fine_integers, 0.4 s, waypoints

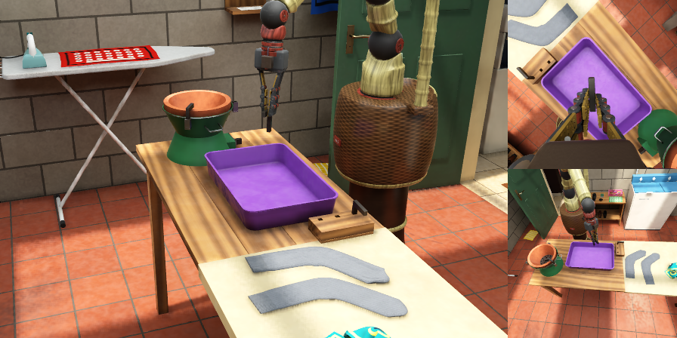R 602 365 315, 8 11 -99, 80 -60 0, 11. Base. Camera 1139 2062 926, -25 -87 -42, -96 28 1
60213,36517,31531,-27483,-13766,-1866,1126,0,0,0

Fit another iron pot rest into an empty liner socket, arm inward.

62516,21415,31849,-29492,-9554,-1886,46,2,-1,2
